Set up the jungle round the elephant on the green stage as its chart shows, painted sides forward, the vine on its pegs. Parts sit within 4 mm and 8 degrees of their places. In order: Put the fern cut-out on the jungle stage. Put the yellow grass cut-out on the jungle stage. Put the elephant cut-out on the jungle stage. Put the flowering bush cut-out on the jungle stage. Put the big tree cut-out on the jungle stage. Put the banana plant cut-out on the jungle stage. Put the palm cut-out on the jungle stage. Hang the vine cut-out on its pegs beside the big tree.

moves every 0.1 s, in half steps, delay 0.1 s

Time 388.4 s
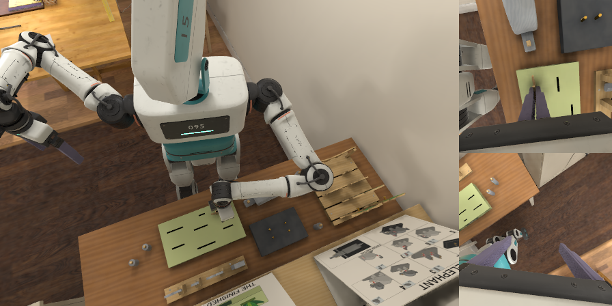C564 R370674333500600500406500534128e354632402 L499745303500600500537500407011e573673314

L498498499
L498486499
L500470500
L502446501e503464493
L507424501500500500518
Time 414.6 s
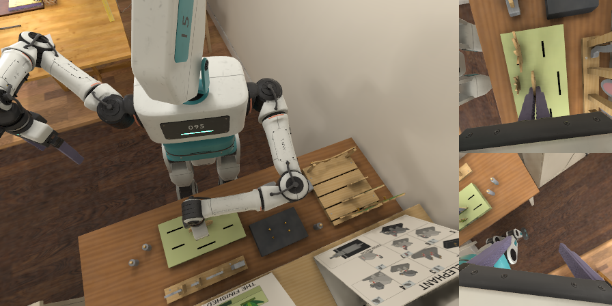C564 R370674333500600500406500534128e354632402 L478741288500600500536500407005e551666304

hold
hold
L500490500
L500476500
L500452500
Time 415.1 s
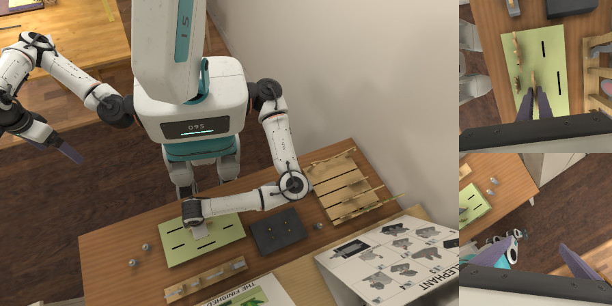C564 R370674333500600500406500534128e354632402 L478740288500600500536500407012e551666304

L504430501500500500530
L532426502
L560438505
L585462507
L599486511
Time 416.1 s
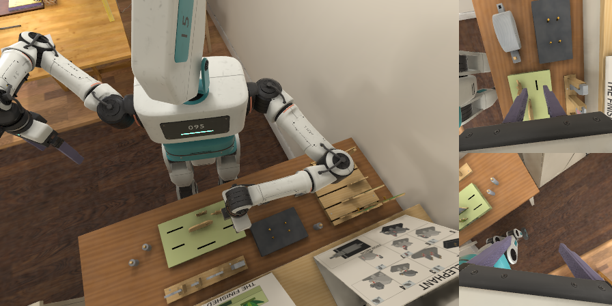C564 R370674333500600500406500534128e354632402 L513722291499600500536500407042e584657319

L604500517
L603500519
L603502522
L604502524
L602500526e542490591
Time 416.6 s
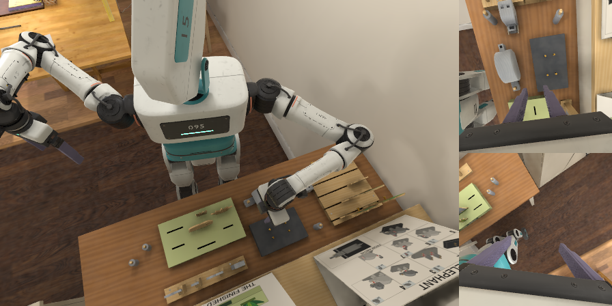C564 R370674333500600500406500534128e354632402 L542722297499600500536500407042e603657341

L600500529500500497500e536488593
L600500529497500497500
L600500532495500496500
L600502535494500495500
L598502538491500495500
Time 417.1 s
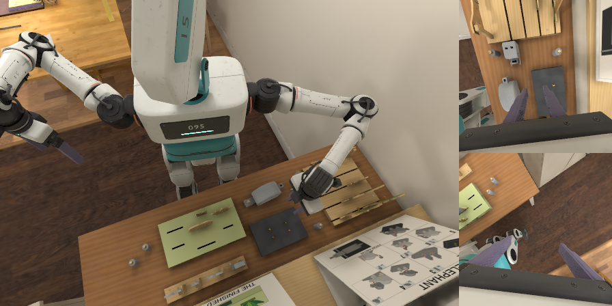C564 R370674333500600500406500534128e354632402 L570722305500600497536497407042e612655369

L598500541491500495500
L596500544493500497500
L593502547493498497500
L592502551492498494500e480496592
L590500554492500494500e474502590
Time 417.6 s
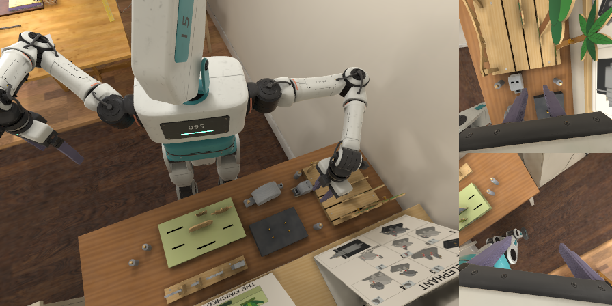C564 R370674333500600500406500534128e354632402 L600723318504599488536488408042e609653402

L588502553491500495500
L589504552488500496500
L594504550489500494500
L595504548491500495500
L594506543493500497500e483504527
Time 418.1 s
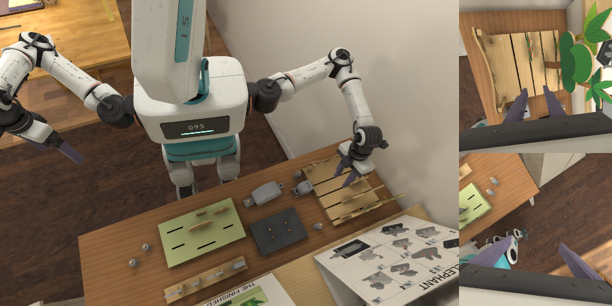C564 R370674333500600500406500534128e354632402 L622723331508598479535478409042e602652419

L597510539493500497500e488512521
L588520535493500497500e495510509
L573532528495500496500e502506501
L550534517e505504494
L527526509e505502497
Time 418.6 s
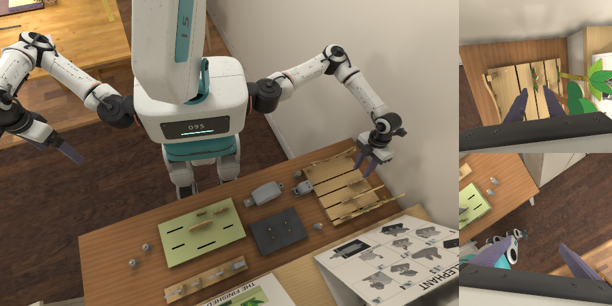C564 R370674333500600500406500534128e354632402 L648729342510596473535471411042e600654422

L512514504e500506497
L504506501e499500502
Le500498500
hold
hold
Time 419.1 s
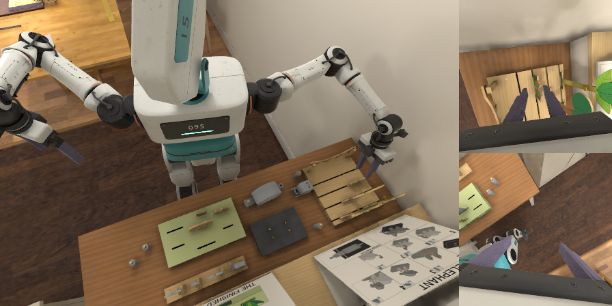C564 R370674333500600500406500534128e354632402 L650732343510596473534471411042e600655422

hold
L500500497502498501500
L498500496507498503500
L496502489516500505500
L494504485522500508500
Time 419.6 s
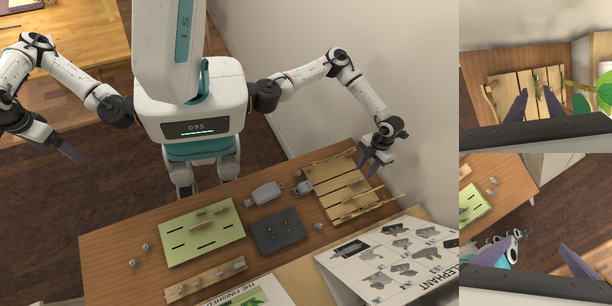C564 R370674333500600500406500534128e354632402 L650732342509597477536475410042e601654420

L496506486524500509500
L496508489521500509500
L495512491516500505500
L499520492509500502500
L501540496
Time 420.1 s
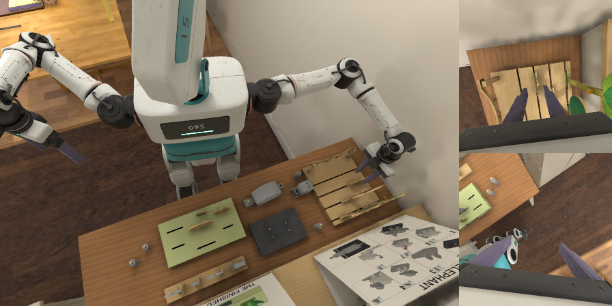C564 R370674333500600500406500534128e354632402 L649735339502600495537494407042e608653406

L500554497
L501546498500500500500
L501530498500500500460
L500516500500500500460
L500508500500500500460
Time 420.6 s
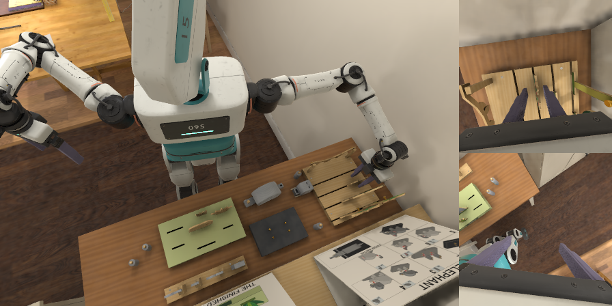C564 R370674333500600500406500534128e354632402 L649746338502600496537495407042e610654401

hold
hold
hold
hold
L500500500500500500467
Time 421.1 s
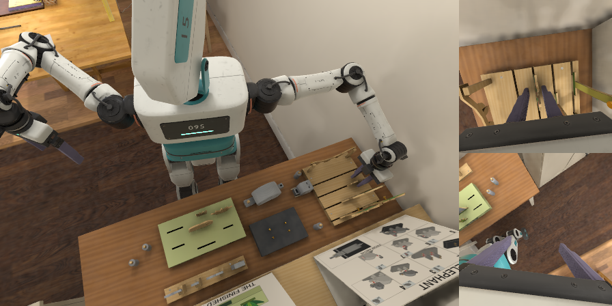C564 R370674333500600500406500534128e354632402 L649746338502600496537495407023e610654401

hold
hold
L500486500
L499470502
L497444503
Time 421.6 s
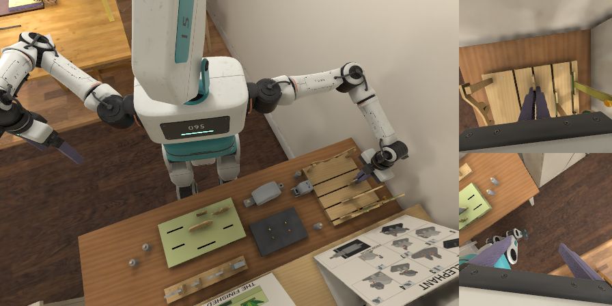C564 R370674333500600500406500534128e354632402 L649744338502600496537495407005e610654401

L497422503
L495406503e495502522
L489400501e495506516
L460416489
L431442478
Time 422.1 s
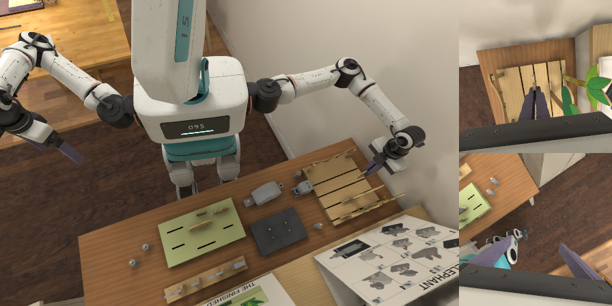C564 R370674333500600500406500534128e354632402 L645719338502600495537495407005e608653407

L411470467
L400490461
L397500456
L397502456e510504478
L398502454e512506466
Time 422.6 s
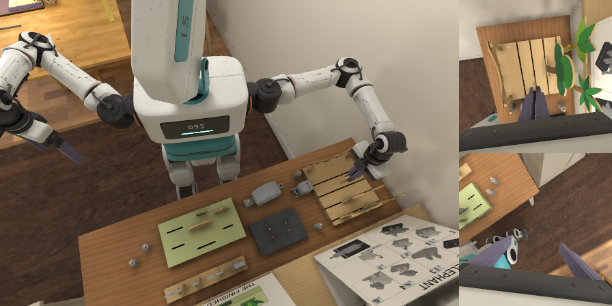C564 R370674333500600500406500534128e354632402 L621715328503600496537495407005e608653406

L401500451e514504454
L402500449500500503500
L403500448
L404500451499500504500
L402498452
